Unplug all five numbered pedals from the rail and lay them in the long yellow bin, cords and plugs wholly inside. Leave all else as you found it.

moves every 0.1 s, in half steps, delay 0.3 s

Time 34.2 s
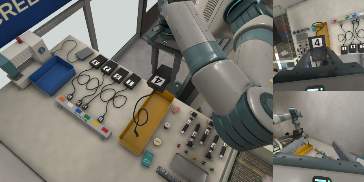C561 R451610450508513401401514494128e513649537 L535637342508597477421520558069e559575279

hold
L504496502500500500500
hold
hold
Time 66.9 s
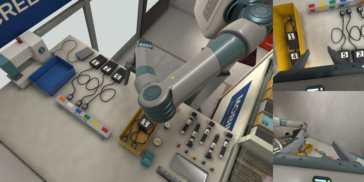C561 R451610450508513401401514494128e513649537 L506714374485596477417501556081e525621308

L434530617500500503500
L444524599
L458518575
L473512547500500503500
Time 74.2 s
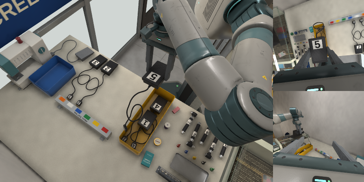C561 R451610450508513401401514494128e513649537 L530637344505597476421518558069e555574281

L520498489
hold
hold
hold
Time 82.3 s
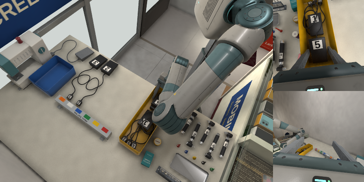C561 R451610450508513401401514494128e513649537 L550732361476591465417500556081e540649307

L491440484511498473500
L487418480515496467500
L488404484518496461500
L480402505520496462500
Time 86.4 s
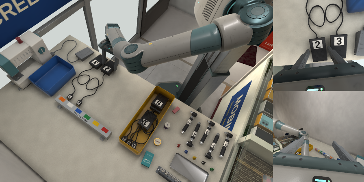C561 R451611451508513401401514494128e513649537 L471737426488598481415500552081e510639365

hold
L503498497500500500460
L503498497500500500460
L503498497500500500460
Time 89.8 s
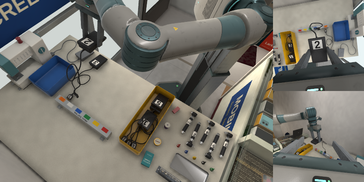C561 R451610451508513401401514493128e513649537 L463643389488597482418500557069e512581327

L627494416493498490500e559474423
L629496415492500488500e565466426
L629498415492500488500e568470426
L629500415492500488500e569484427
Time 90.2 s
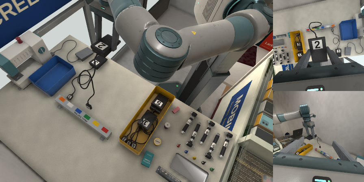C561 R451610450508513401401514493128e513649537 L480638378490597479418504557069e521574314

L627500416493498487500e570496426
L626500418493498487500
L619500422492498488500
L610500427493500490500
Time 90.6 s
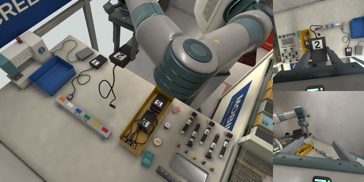C561 R451610450508513401401514493128e513649537 L499638365495597476418510557069e531569302

L598500435493500490500e567488451
L587498443e567484457
L572498454496500493500e555484468
L559498464
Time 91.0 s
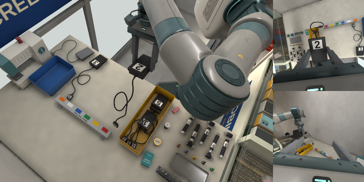C561 R451610450508513401401514493128e513649537 L517638353500596472419516556069e543570291

L542498475496500496500
L530500483
L519498491
hold
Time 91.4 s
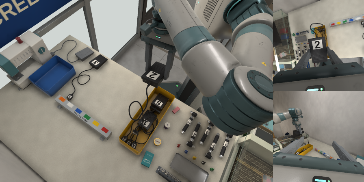C561 R451610450508513401401514493128e513649537 L529638345504596471419520556069e553568284

hold
hold
hold
hold
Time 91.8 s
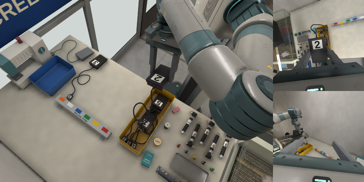C561 R451610450508513401401514494128e513649537 L533638343505595469420522555069e555568283

hold
hold
hold
hold
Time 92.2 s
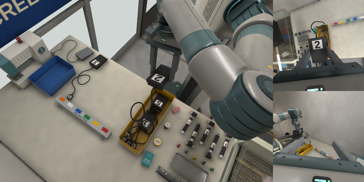C561 R451610450508513401401514494128e513649537 L533638343505595469420522555069e555568283

hold
hold
hold
hold
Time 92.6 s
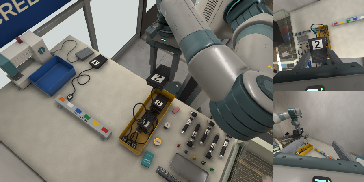C561 R451610450508513401401514494128e513649537 L533638343505595469420522555069e555568283

hold
hold
hold
hold
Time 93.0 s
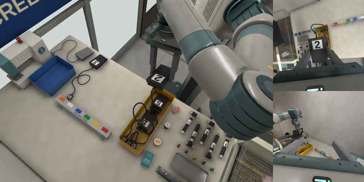C561 R451610450508513401401514494128e513649537 L533638343505595469420522555069e555568283

hold
hold
L500508497
L496522490
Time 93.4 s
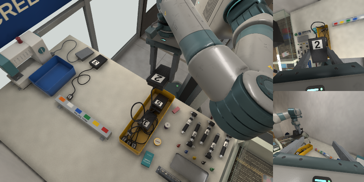C561 R451610450508513401401514494128e513649537 L533638343505595469420522555069e555568283

L488542478
L479558465
L468564451
L461566441499500501500
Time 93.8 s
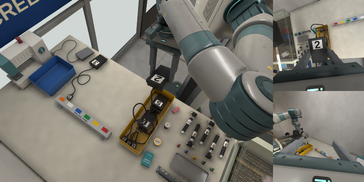C561 R451610450508513401401514494128e513649537 L533639342505595469420522555069e555569283

L462572442
L470582454e513546485
L488596478499500501500
L505606506500500500500
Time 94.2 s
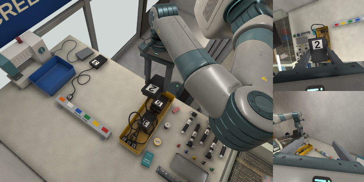C561 R451610450508513401401514494128e513649537 L528649336506595470420523555069e558577279

L527608532503500497500
L543604555504500493500
L561596574509502489500
L572588586509502486500
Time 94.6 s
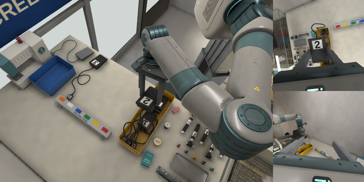C561 R451610450508514401401514494128e513649537 L525663331506595469420523555069e559584277

L578582592510500485500e433558543
L578582592510500485500e430560549
L572584583509500489500e438566547
L563590573e445576546
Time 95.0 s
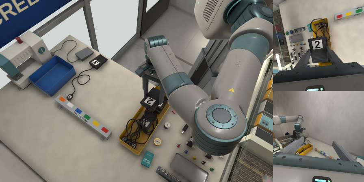C561 R451610450508514401401514494128e513649537 L532679340510595472421525556069e551593281

L549598555501500504500e453584547
L534602539494500514500
L523598525486500524500
L518588519478500532500
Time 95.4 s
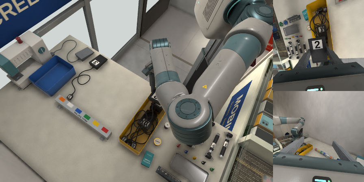C561 R451611450508513401401514494128e513649537 L543693353516596476423527557069e540604289

L515578516475500537500
L512570516475502540500
L512566516480504543500
L511562515487506545500
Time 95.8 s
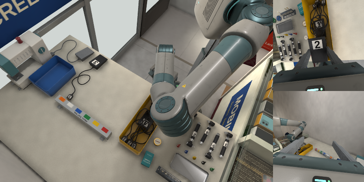C561 R451610450508514401401514494128e513649537 L547708358508595471420524556069e533619298

L511552512494506541500
L510540507497504535500
L507524504
hold
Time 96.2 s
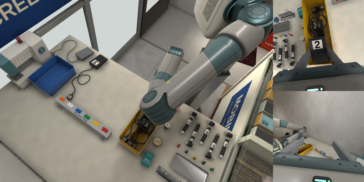C561 R451611450508513401401514494128e513649537 L548720361486590459417512555069e528637312

hold
hold
hold
hold
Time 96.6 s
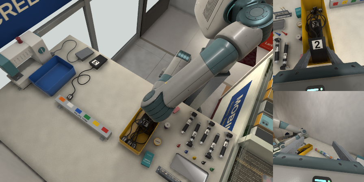C561 R451610450508513401401514494128e513649537 L549725362472587459417500556069e530646317

L504498499500502500512
hold
L501498499
L496494490503500497500
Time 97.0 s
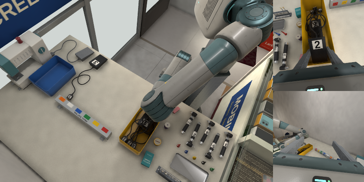C561 R451610450508513401401514494128e513649537 L549725362472587459417500556074e530647318

L488488478504498493500
L475478458509498486500
L465470445512498481500
L466456447518496472500e541368380
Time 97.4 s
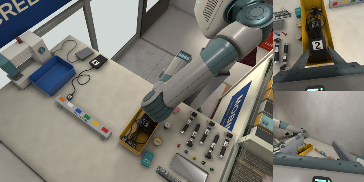C561 R451610450508513401401514494128e513649537 L549725361473587459418500557081e530646317

L476446460521496467500e558380383
L487436480525496463500
L496430501528496460500
L496428534528496463500
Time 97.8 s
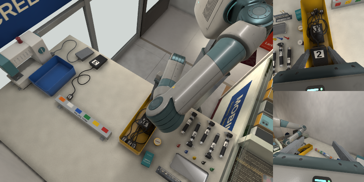C561 R451611450508513401401514494128e513649537 L544720353483592464417506555081e533632304

L491432566525496468500
L471452595515498486500
L447476610503500503500
L420498611494502517500
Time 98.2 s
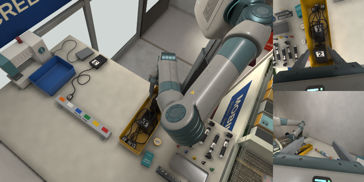C561 R451610450508513401401514494128e513649537 L543710354503597478418515555081e541615290

L400512604489504527500
L389518598489504527500
L385520594491504525500e424514618
L382522591494504520500e435508612
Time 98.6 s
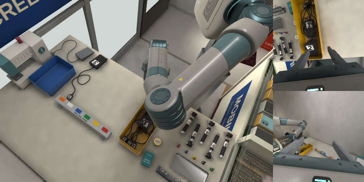C561 R451611450508513401401514494128e513649537 L534706370503598480418514556081e529613301

L382522591495504515500
L382522591
L382522591500502508500
L384522590500502508500
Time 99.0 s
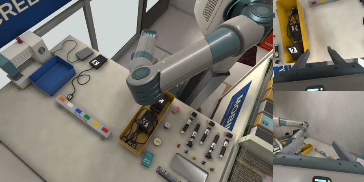C561 R451610450508513401401514493128e513649537 L515710384491596474418507557081e516616320

L384522590500502508500
L384522590500504508500
L384522590498504507500
L384522590498504507500
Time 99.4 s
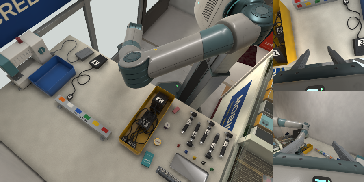C561 R451611451508513401401514494128e513649537 L497714398487595473418505558081e509617336

L384522590498502507500
L384522590500502508500
L385520588500502508500e497520623
L390520584500502508500e504522625
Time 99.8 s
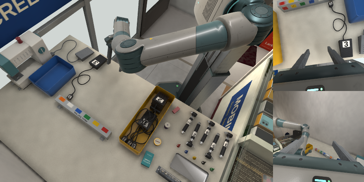C561 R451610451508513401401514494128e513649537 L478717412484595472419504559081e505620352

L400518577500504508500e510522622
L420514561
L442508543
L467504523
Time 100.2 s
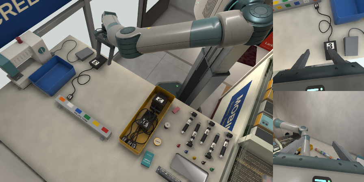C561 R451610451508513401401514494128e513649537 L460721426481594471419502559081e504623371

hold
hold
L500498497
hold
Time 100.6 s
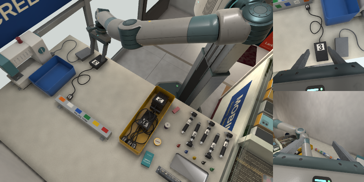C561 R451611451508513401401514494128e513649537 L451723433479593471420501560081e505626385

hold
hold
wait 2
L502496496
hold
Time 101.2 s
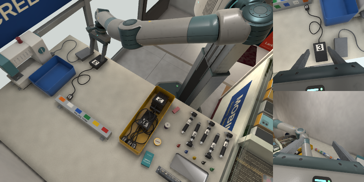C561 R451610451508513401401514494128e513649537 L450723433478593471420500560081e506626385

hold
L503498497
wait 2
L506508503
L507518510500498500504
L508538517
L508554520
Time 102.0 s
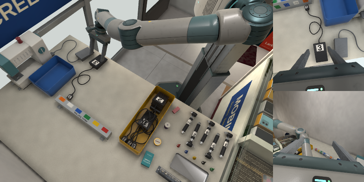C561 R451610451508513401401514494128e513649537 L450723433478593471420500560081e506626385

L508566517
L505566511
L504556502500500503500
L503542500
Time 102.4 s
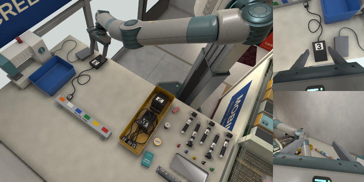C561 R451610451508513401401514493128e513649537 L451728435479593471420500559085e507630389

L503526497
L503514497
hold
hold
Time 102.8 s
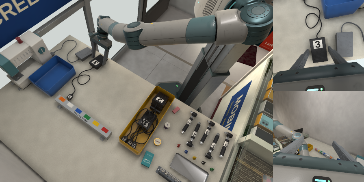C561 R451610451508513401401514494128e513649537 L451737437479593471419500559085e511636394

hold
L503498497500500500460
L503498497500500500460
L503498497500500500460
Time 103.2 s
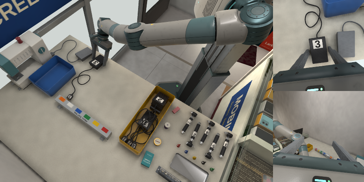C561 R451610451508513401401514493128e513649537 L451739437478593471420500559085e512638395

L504498499500500500490
L504492499500500500490
L504480499500500500490
L503458494
L499430487500498500500e475452471
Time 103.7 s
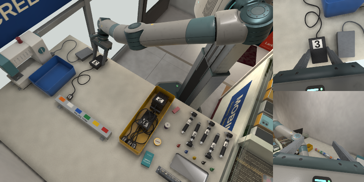C561 R451610451508513401401514494128e513649537 L451739437478593471420500559069e512638395

L498404474e466434455
L496382463500496500500
L495372450
L492368436500496500500
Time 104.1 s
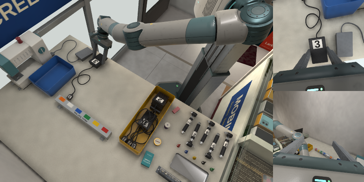C561 R451611451508513401401514493128e513649537 L451735437478593471420500559069e510635392

L490370425499496499500
L486372417499496499500e482416416
L483372417e487416419
L481372419501498499500e491416420
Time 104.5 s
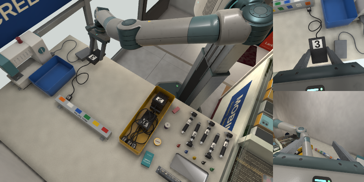C561 R451610451508513401401514493128e513649537 L450717430478593471419499558069e504622380

L483370423e495420428
Re495496494 L483370429e501420434
Re497498497 L484368436501498499500e503422445
L486364444e506420453
